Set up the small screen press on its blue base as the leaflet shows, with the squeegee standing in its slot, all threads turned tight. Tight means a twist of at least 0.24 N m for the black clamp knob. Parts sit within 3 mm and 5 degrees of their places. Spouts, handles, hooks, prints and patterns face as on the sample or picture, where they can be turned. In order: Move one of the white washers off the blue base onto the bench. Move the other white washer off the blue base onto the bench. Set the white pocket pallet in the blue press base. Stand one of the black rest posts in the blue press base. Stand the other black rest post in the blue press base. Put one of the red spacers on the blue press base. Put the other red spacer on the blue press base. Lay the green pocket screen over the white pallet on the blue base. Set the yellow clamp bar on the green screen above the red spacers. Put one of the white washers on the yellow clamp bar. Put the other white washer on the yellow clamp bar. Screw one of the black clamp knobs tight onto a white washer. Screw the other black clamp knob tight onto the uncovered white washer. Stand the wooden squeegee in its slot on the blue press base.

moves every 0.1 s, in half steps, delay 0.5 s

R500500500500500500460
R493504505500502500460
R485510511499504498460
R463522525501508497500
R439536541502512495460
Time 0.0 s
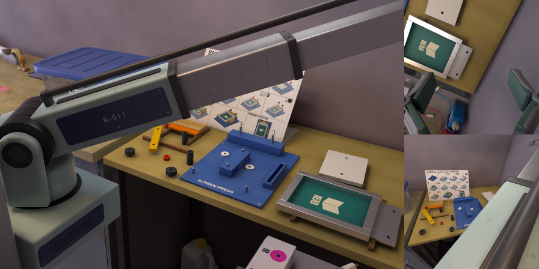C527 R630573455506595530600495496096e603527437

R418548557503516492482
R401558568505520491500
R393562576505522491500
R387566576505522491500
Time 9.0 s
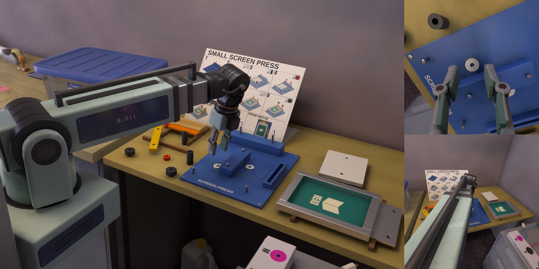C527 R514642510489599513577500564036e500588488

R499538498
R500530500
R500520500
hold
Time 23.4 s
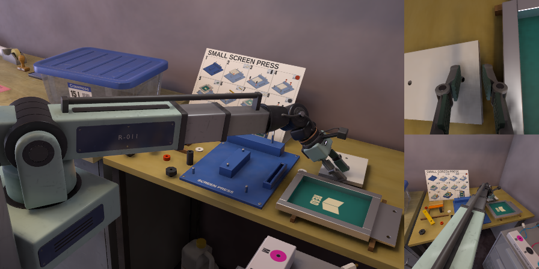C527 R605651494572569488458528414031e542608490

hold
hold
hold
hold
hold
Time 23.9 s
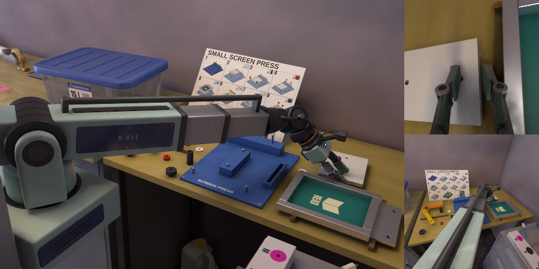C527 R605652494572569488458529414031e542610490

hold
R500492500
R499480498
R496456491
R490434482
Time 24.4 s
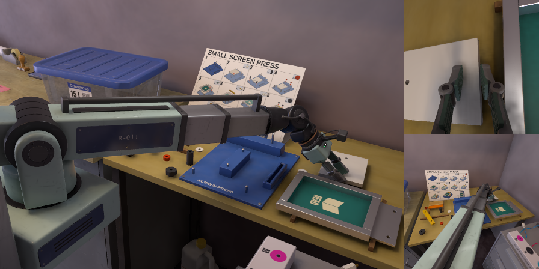C527 R605652494571569488458529414025e542610490

R478414464501500497500
R470406450
R465408443
R468418446
R475438456
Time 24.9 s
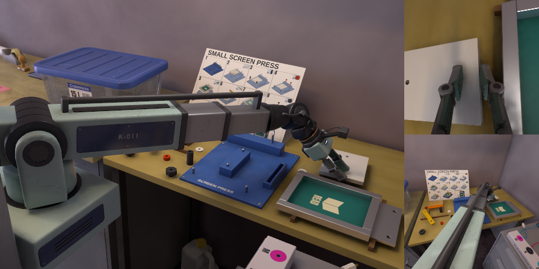C527 R605648494571570488458528414025e542608490

R480454469
R489472483
R494486492
hold
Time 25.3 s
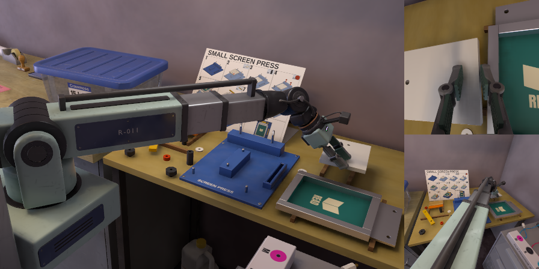C527 R599633485571569488458528414025e536594482

hold
hold
hold
B500506500
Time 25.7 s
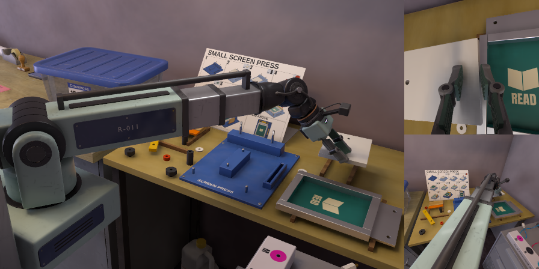C527 R597627481571569488458528414025e534589479

B500516500
B500529500
B500541500
B500551500
B500558500
B500564499
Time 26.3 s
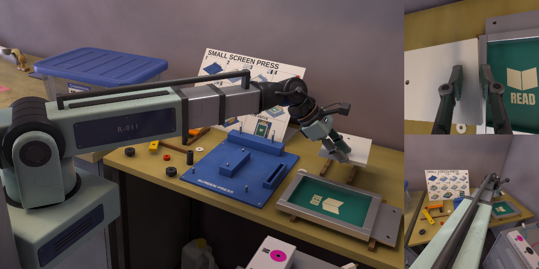C527 R595627482571569488458528414025e531589480

R498498501502500499500 B500567499
R498498501 B500568500
B499567500
B499564500
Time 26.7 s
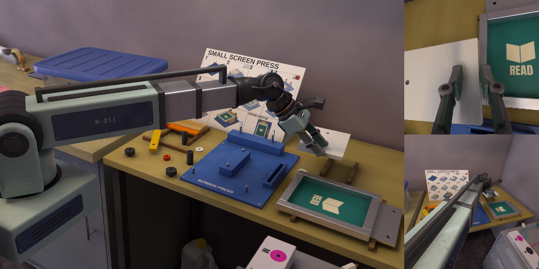C527 R578627492571569488458528414025e514589490

B500558500
B500550500
B500541499
B500530499
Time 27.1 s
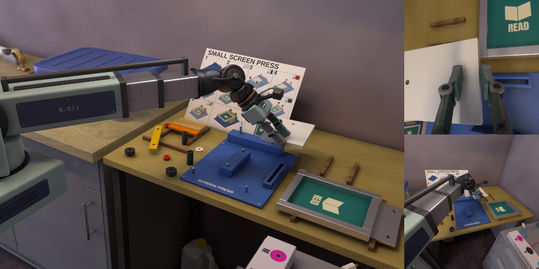C527 R557627505571569488458528414025e496589500

B500518500
hold
hold
hold
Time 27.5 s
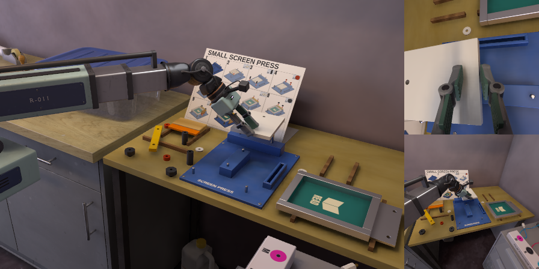C527 R535627517571569488458528414025e471589514

hold
hold
hold
R493500488
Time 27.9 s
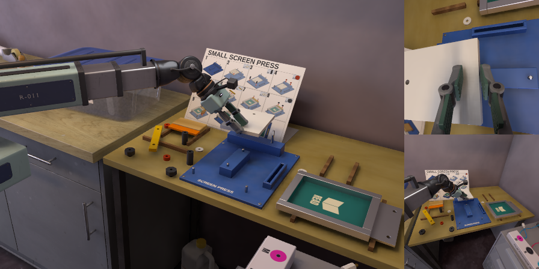C527 R531627519571569488458528414025e467589517

R485504474
R471508447502502499500
R459514424
R449520404500504500500
R443528396500506500500
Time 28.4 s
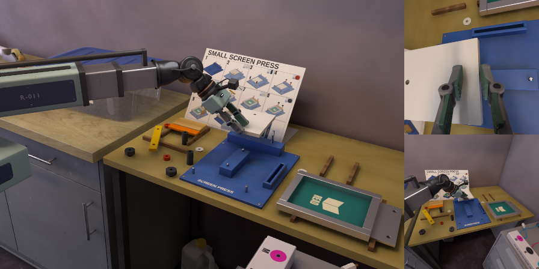C527 R531627519571569488458528414025e467589516

R446540399500508500500
R456550412500510500500
R475550446
R492544477500506500500
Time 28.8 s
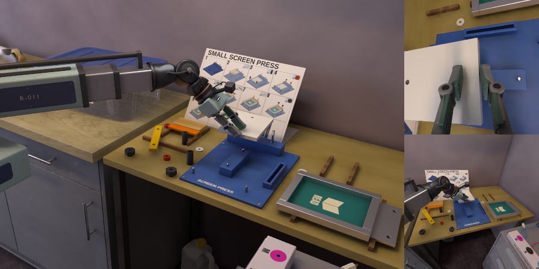C527 R527629511571569488457528414025e462590508

R501528497
R503514503
hold
hold
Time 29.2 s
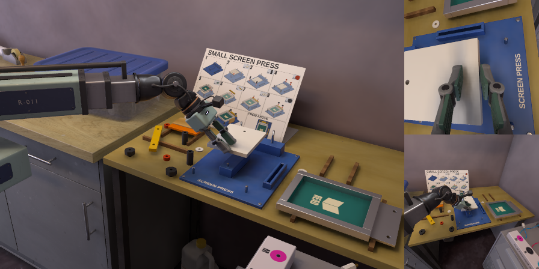C527 R519635496571569484454528416025e454596497

R500504500
R500510500503500497500
R500518500
R500524500
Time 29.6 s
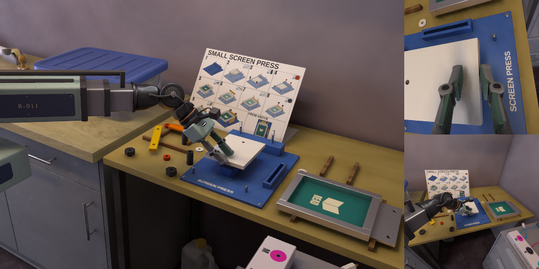C527 R519640494570569483452528417025e455599497

R500526500
R500522500
R500514500
R498508501
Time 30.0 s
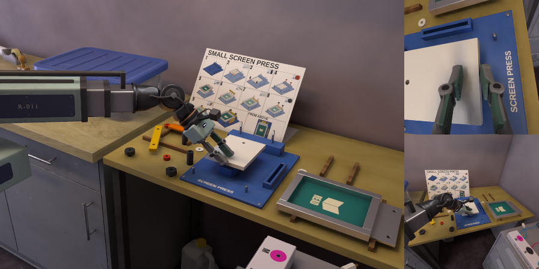C527 R519641494571569483452528417025e455601497

hold
hold
hold
R500500500501500502510
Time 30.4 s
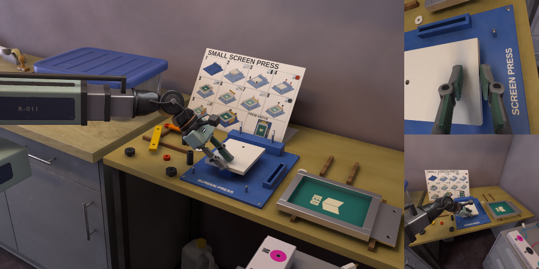C527 R519645494571569483453529417025e455604497

R500500500501500502508
hold
hold
hold
hold
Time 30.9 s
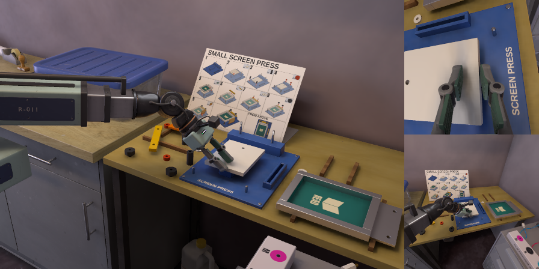C527 R519646494571569483453529417025e455604497

R500486500
R495474504498498501500
R475460519492484506500
R448456542484464513500
R419464565475442519500
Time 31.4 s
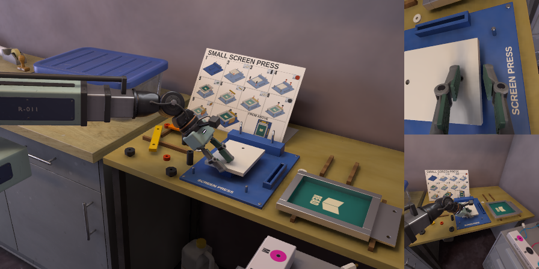C527 R519646494570569484452529417033e455604497

R397480580472424525500
R393494585470416526500
R396502583473418522500
R418504567479432518500
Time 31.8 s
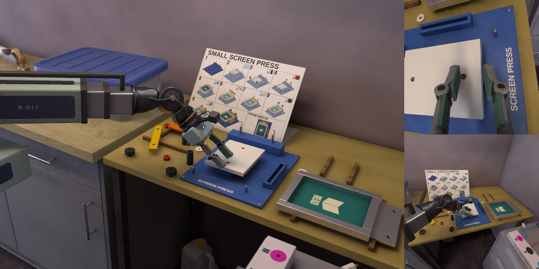C527 R516641497570570486457525413033e452599498

R439504550486450513500
R467502529492468508500
R484502513
hold
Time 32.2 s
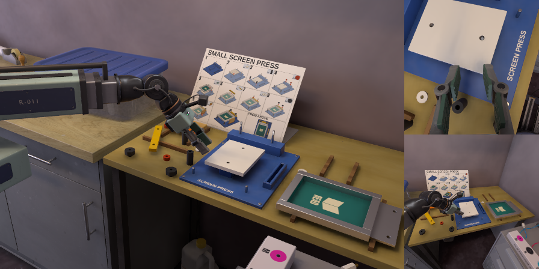C527 R500638509562578501494506400033e441594500

hold
R500500500500500500500
hold
hold
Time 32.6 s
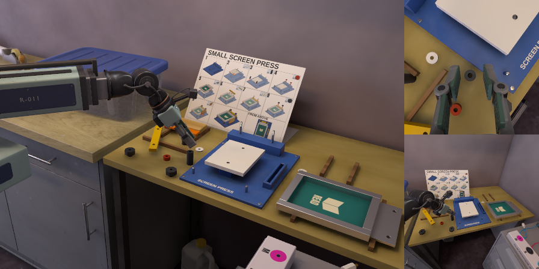C527 R493639515557582509516500401033e437593501

R500504500500500504500
R501512502498500510500
R501524502498500512500
R501534502498500512500
R501540502
R500542500
R500540500
